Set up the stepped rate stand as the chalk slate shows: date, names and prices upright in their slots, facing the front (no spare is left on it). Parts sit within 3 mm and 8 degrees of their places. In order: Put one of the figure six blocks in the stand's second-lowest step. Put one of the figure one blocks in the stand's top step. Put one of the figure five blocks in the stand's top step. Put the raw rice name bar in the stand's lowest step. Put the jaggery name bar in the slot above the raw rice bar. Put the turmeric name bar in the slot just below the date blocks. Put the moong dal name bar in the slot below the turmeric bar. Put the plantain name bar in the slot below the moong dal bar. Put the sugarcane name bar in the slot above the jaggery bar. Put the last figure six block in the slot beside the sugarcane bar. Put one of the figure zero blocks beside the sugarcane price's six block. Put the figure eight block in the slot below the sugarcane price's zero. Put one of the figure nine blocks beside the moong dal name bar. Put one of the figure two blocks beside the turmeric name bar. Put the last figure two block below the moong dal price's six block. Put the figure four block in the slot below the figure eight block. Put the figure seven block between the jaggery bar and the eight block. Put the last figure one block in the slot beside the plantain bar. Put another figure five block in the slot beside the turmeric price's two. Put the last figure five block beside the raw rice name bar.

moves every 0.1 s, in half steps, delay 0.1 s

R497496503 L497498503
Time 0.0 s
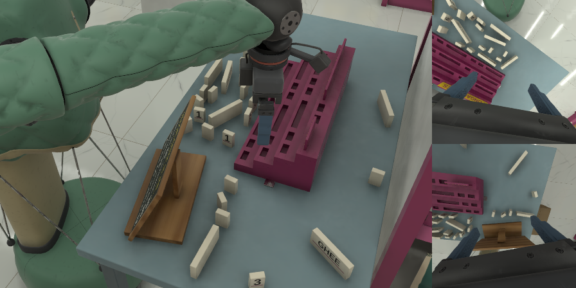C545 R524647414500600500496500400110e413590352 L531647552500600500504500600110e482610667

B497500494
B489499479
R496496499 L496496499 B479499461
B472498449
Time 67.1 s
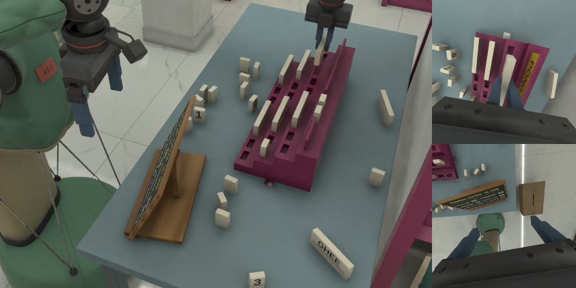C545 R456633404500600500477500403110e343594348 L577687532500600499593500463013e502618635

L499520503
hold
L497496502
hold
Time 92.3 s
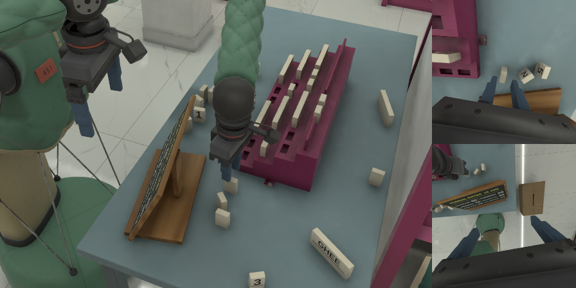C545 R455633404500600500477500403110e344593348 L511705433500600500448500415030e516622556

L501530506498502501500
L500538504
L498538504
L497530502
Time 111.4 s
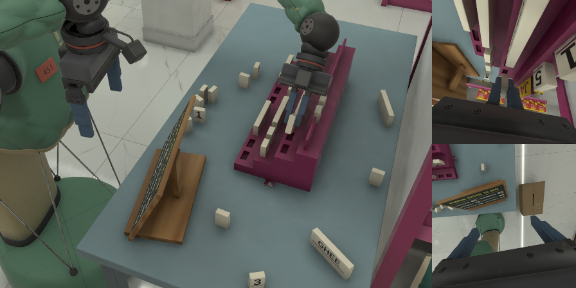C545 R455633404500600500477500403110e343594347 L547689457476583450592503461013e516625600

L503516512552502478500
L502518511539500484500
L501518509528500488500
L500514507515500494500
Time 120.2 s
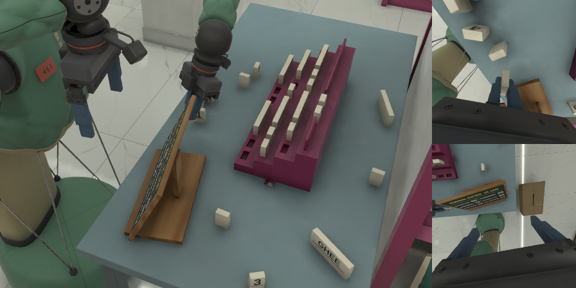C545 R455633404500600500477500403110e343594347 L488702482473594478564500423013e509615615

L588496448500426500500
L591498441499434498500
L587498432499460498500
L584498427
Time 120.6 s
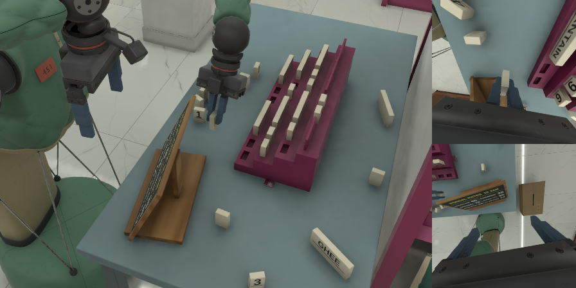C545 R456633404500600500477500403110e344594347 L506702470485594468592501461013e509609606

L574504428
L557512443
L532520467
L510522489
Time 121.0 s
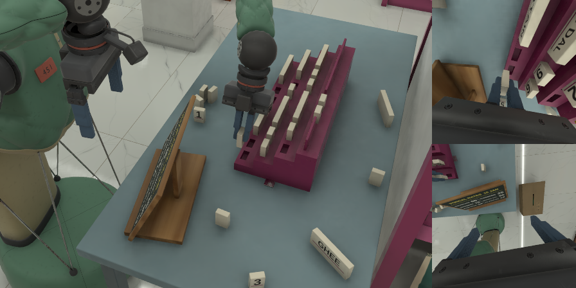C545 R456633404500600500477500403110e344594348 L520703457486594468593501463013e513614594

L498514501
L497504502
hold
hold
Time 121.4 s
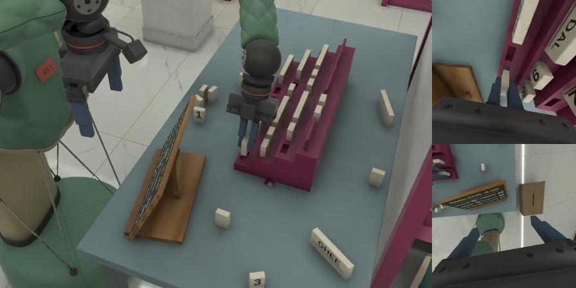C545 R455633404500600500477500403110e343594348 L521706456487594467593500463013e514615593

hold
hold
hold
hold
hold
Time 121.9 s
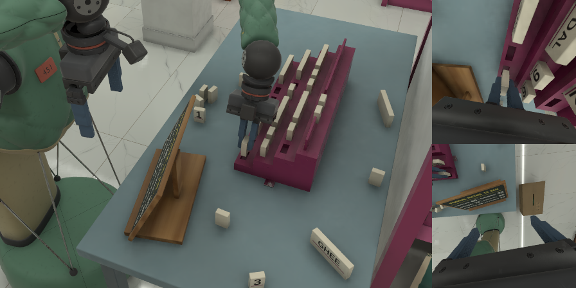C545 R455633404500600500477500403110e343594348 L521707456487594467593500463013e514615593

L499502503
L499508505
L499516505
L499522503
L498522501
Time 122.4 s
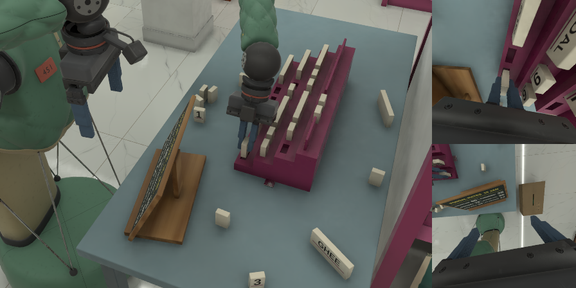C545 R455633404500600500477500403110e343594348 L521709456487594467593500463013e515616593

L498518501
hold
L498500504
hold
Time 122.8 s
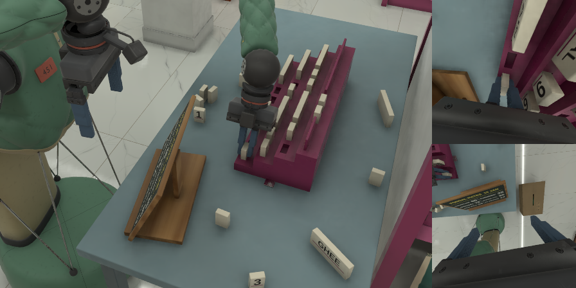C545 R456633404500600500477500403110e344594348 L521713456487594467593500463013e515617593

hold
L499498503500500500514
hold
hold
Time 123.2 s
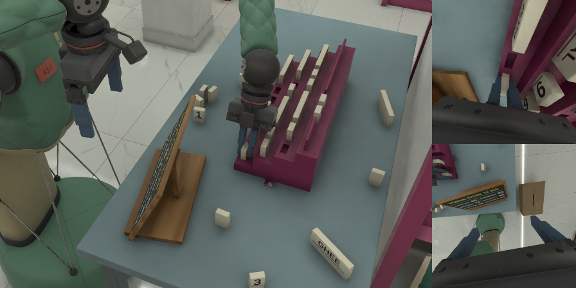C545 R455633404500600500477500403110e344594348 L521713456487594467593500463027e515618593

hold
L497492502
L497470502
L495446508500504500500
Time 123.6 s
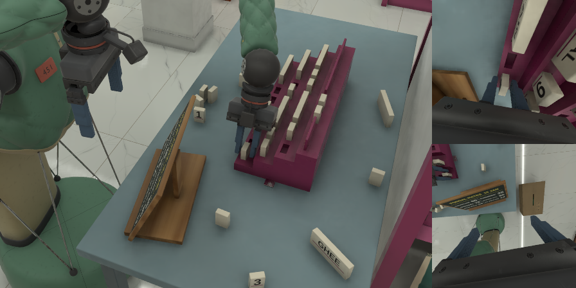C545 R456633404500600500477500403110e343594348 L521711456487594467593500463027e515617593

L479434531503520498500
L461438560505540497503
L451458574508564493500
L454484576511582491500e503516524
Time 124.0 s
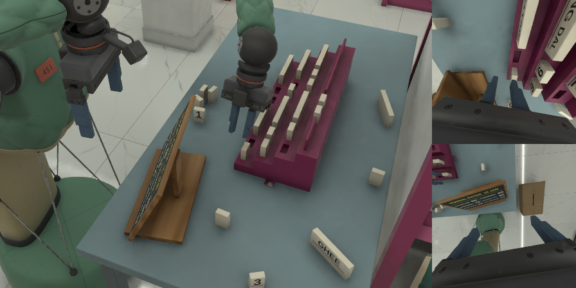C545 R455633404500600500477500403110e343594348 L514699466482595475580499440030e512615602

L455498573512592488500
L458500569510596485500
L459500568507594484500
L459500571504594484500
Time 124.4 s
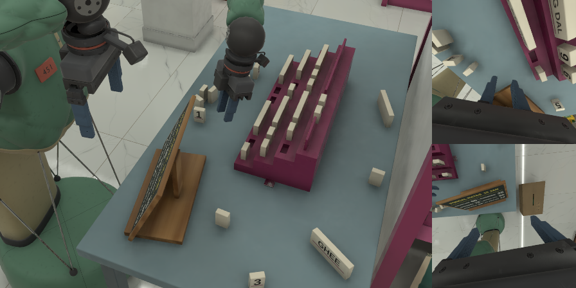C545 R456633404500600500477500403110e343594347 L506700480481598494525499403030e512617607

L462498569502592485500e497510527
L463500566500592484500e494508534
L462500565495594484500e492514542
L461500563494590485500e491520555
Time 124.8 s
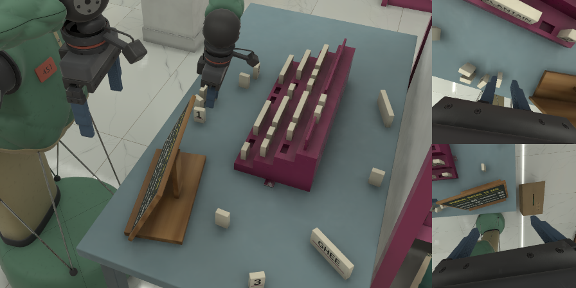C545 R455633404500600500477500403110e344594348 L498700494493600502459499409030e510618616

L460502566493578488500e487524561
L458508567495562491500
L469520549495536496500
L484526524
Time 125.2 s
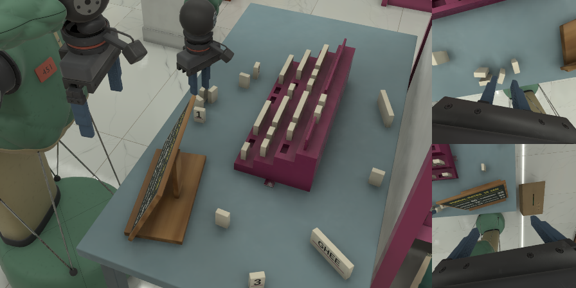C545 R455633404500600500477500403110e344594347 L491702506500600500424500435030e507623629

L495520508500502500500
hold
hold
hold
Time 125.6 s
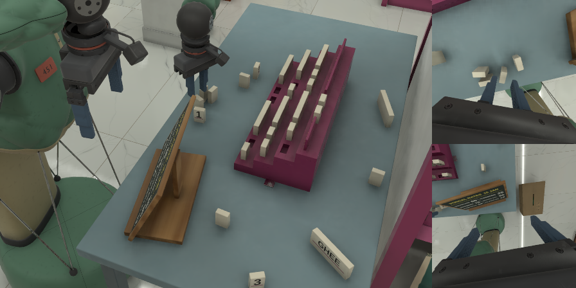C545 R456633404500600500477500403110e344594347 L490705507500600500423500436030e508624629

hold
hold
L502510503500498500500
L502524503
